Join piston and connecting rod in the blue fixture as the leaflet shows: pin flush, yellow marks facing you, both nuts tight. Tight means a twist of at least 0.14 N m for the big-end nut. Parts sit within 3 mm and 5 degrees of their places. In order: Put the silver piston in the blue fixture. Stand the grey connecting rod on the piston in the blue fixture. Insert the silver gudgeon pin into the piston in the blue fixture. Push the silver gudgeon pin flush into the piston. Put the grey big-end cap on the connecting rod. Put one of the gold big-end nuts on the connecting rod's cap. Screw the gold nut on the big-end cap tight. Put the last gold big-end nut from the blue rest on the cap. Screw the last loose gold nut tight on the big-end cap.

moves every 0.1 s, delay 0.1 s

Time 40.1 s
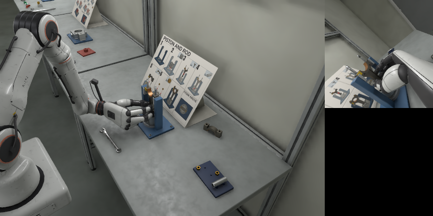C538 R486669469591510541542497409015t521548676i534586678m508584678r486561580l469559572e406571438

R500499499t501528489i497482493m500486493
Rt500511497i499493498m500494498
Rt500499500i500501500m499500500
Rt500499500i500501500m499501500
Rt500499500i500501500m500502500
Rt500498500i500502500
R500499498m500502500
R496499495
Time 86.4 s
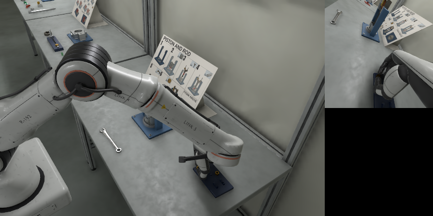C538 R535692404500600501494499600001t524550654i526582657m509562606r486557594l470555585e460567368

Rt500498500i500499500
Rt500500499i500498498m500500498r500501498l501501498
R499500500t501502498i501497497m500499495r500500496l501501496
R499501500r500500496
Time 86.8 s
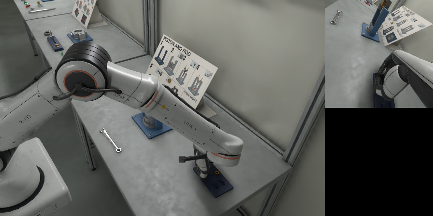C538 R535693404500600501494499600000t524550654i526580656m509561602r486557591l470556582e460567368

Rt500504499i500497500m500500495r500500496l501501496
R499500500m500500495r500500496l501501496
R499501500m500500496r500500496
R499501500m500500496r500501496l500500497
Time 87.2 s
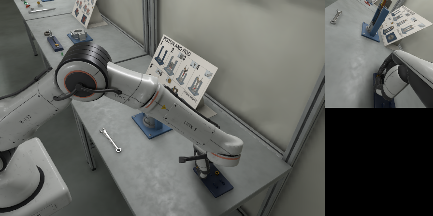C538 R535693404500600501494499600000t524550654i526579656m509561596r486557586l470557578e460567368

Rt501503499m500500496r499501496l500501497
R499500500
Rm500501497r499502498l500501498
hold
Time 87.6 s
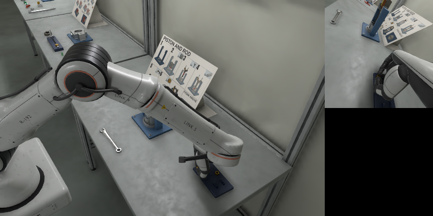C538 R535693404500600501494499600000t525550654i526579657m509562592r486559583l469558575e460567368

hold
R499496500m500501500r500501499
R499493500
R498491499t500504499i501496498r500501499
R498489499
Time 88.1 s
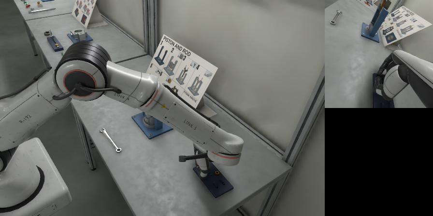C538 R535691404500600501494499600000t525551654i526579657m509563591r486560582l469558574e459566368

R499484500
R498478502500499500500
R494469506500497500500
R489462512500495501500
